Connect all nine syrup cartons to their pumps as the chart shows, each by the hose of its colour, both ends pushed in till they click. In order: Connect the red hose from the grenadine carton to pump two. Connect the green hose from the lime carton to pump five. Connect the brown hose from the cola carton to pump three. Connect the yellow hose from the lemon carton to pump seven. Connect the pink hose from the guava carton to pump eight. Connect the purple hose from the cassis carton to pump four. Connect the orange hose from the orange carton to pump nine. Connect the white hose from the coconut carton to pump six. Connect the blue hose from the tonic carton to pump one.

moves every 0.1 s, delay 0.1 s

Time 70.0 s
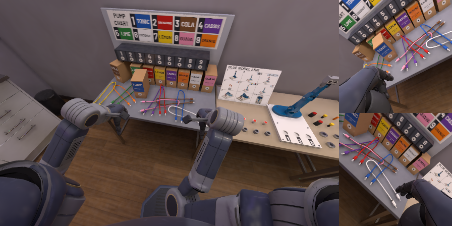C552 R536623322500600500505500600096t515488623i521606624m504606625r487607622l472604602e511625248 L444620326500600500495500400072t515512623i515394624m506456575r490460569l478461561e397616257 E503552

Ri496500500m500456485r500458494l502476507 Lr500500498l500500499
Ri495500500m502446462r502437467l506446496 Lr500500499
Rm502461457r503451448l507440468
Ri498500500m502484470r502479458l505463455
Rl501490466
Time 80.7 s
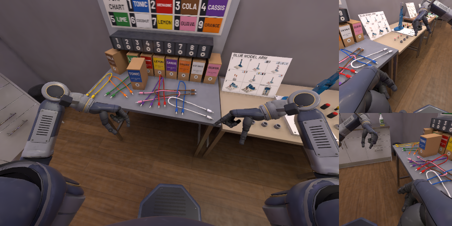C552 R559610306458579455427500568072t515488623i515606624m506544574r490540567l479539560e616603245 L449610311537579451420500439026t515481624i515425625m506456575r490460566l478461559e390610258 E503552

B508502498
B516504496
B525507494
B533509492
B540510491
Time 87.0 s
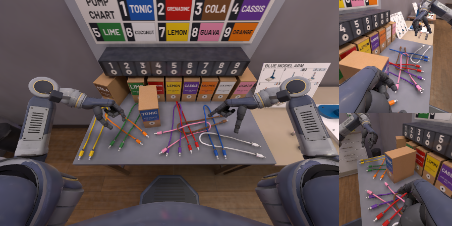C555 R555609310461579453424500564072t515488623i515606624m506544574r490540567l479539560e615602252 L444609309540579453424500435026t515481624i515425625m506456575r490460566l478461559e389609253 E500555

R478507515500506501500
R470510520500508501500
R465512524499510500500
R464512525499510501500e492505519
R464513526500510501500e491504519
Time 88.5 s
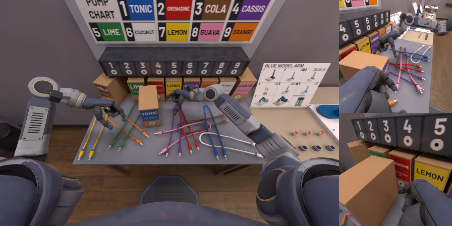C555 R500631350438575476465501594072t515488623i515606624m506544574r490540567l479539560e596609282 L445609309540579453424500435026t515481624i515425625m506456575r490460566l478461559e389608253 E500555

R482538510501511501500
R486541507500510501500e483517494
R488539506500509501500e484514495
R491530505501507500500
R494519502501505500500
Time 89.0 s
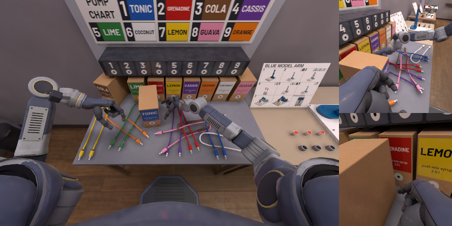C555 R490652356434574488483500598072t515488623i515606624m506544574r490540567l479539560e584619280 L445609309540579453424500435026t515481624i515425625m506456575r490460566l478461559e389608253 E500555

R498508501
R500502500500501500500
hold
hold
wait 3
R502499499
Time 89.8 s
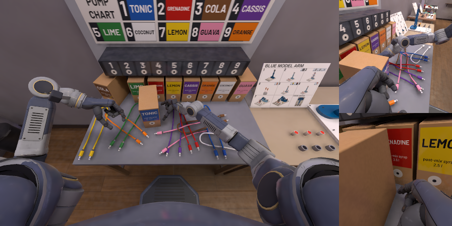C555 R489654356434574490485500599072t515488623i515606624m506544574r490540567l479539560e583620280 L445609309540579453424500435026t515481624i515425625m506456575r490460566l478461559e389609253 E500555

hold
hold
hold
hold
R497499498
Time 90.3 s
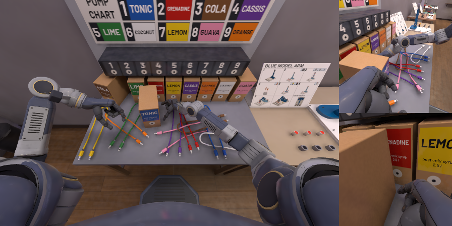C555 R490654356434574490485500599072t515488623i515606624m506544574r490540567l479539560e583620279 L445609309540579453424500435026t515481624i515425625m506456575r490460566l478461559e389609253 E500555

R493499498
R490499497
R489500497500501500500
R489500497
R489499497500501500500
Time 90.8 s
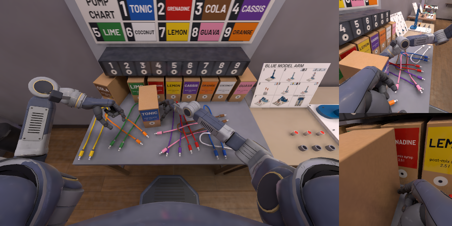C555 R485654356434575491486500599072t514487623i515605624m506544574r490540567l479539560e581621280 L445609309540579453424500435026t515481624i515425625m506456575r490460566l478461559e389608253 E500555

R486500495500501501500
R483500494t505502501i503501500
R481501493500500500500
R480501493t510503502i506501501
R479502492500501501500t511503502
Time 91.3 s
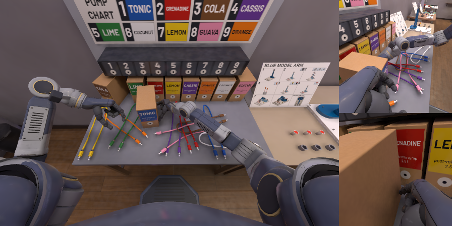C555 R480654355434575492488500599073t509487622i512606623m506544574r490540567l479539560e576622281 L444609309540579453424500435026t515481624i515425625m506456575r490460566l478461559e388608253 E500555

R482501494t510502501i505499501
R484500494t509502501i504499501
R485499494500501501500t508502501
R486499494t508502501i504499501e493500504
R488499495
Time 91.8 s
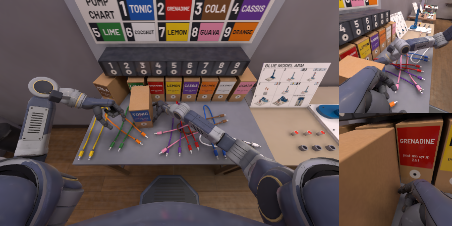C555 R474654353433574493490500600072t514488623i515607623m506544574r490540567l479539560e572623281 L444609309540579453424500435026t515481624i515425625m506456575r490460566l478461559e389608252 E500555

R491499496t508502501
Ri503498501
Ri503497501
hold
Rt504505501i501494502
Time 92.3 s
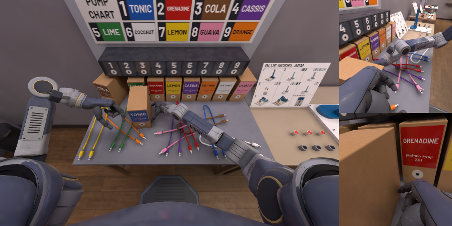C555 R472654353433574494491500600072t515488623i516607623m506544574r490540567l479539560e571623282 L444609309540579453424500435026t515481624i515425625m506456575r490460566l478461559e389608252 E500555

R498499497500500500500t501512501i500486502 L502500498503504502500e495492502
R501498498t500511501i499480502 L505501497507509504500e490485505
R507497500t501515501i500483502 L510502494512516507500e492486511
R513493501t501514501i501485501 L515502493516521509500e497490517
R519480503t500513500i500487500 L517502492519524509500e500492517
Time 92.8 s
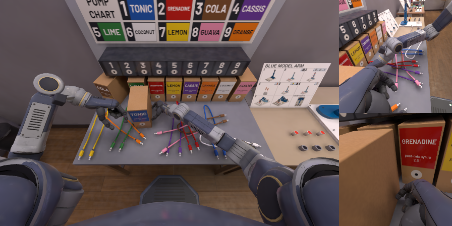C555 R475653353434574494491500600048t515502624i515588625m506544574r490540567l479539560e573623282 L447610308525587458413501450026t515481624i515425625m506456575r490460566l478461559e387604255 E500555

R521468501t500513500i500490500 L518503491521526508500e501495515
R521462498500497500500t501519498i501485498m500500498r500500498l500501499 L517504490522526506500e502499511
R522464494500493500500t500501500i500498500m500499500r500500499 L515504489522525504500
R526476485500486499500t500498500i500499500m500500501 L514504489523525501500
R529489476500478498500t499497501i499504501m500500501r500500501l500500501 L514504490523526498500
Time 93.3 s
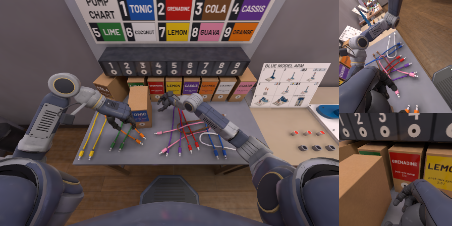C555 R486637352434575489484500599023t515519624i515572625m506543574r490540565l479540559e582619282 L455613304501600492400501497026t515481624i515425625m506456575r490460566l478461559e387602261 E500555

R531498471500472498500t500501500i500502500 L514504490522526496500
R532502468501470499500 L513505490521526495500e507514490
R532504467501469499500 L511505491520525493500e508515486
R531504467501468499500 L510505492518523492500e511517484
R531503467501468499500 L507504494513517493500e510514487
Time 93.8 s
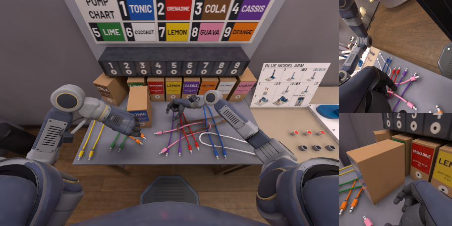C555 R505637333454577457432500573026t515518624i515575625m506543574r490540566l479540560e596612278 L463616301518593531412501548026t515481624i515425625m506456575r490460566l478461559e393612255 E500555

R531504466501469499500 L504502496508511496500
R531505466501469499500 L502501498504505498500
R531505466501468499500 L501500499
R531505466501468499500
R529508467501469499500e504491506
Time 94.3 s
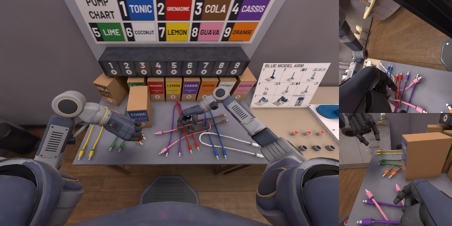C555 R523640314486579441403500523026t515518624i515575625m506543574r490540566l479540560e599609278 L464616301525590536417500556026t515481624i515425625m506456575r490460566l478461559e394615252 E500555

R521516474501470500500e499492511
R513523483501472500500
R505523491501478499500
R501518497501486499500
R500510499501493500500
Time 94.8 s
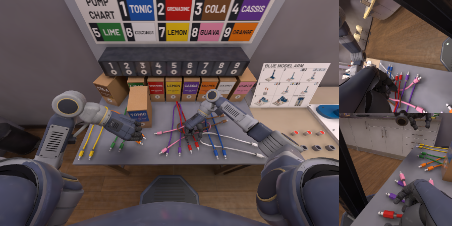C555 R531649306511581442402500481026t515518624i515575625m506543574r490540566l479540560e597607283 L464616301525590536417500556026t515481624i515425625m506456575r490460566l478461559e394615252 E500555

hold
hold
hold
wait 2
R499500499
hold
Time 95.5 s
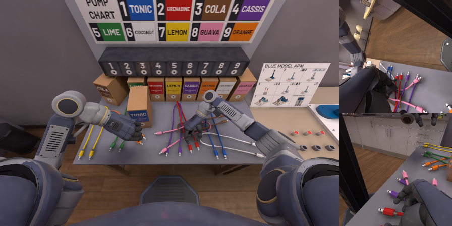C555 R531651306513581443403500478026t515518624i515575625m506543574r490540566l479540560e596607284 L464616301525590536417500556026t515481624i515425625m506456575r490460566l478461559e394615252 E500555

hold
hold
R497505495502499500500t500505500i500496500
R493511490504499501500
R492516488505499501500t500505500i500496500
R493517489504499501500t500504500i500496500
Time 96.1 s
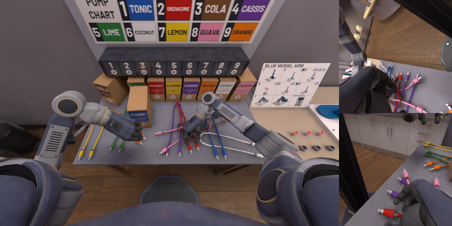C555 R529653304513583445403500477021t515522624i515573625m506543574r490540566l479540560e595609283 L464616301525590536417500556026t515481624i515425625m506456575r490460566l478461559e394615252 E500555

R496517494503499501500t500504500i500496500e499504496
R499515498t500504500i500496500
R501509499500500500500t500504500i500496500
R500503499t500504500i500496500
Rt499504500i500496500
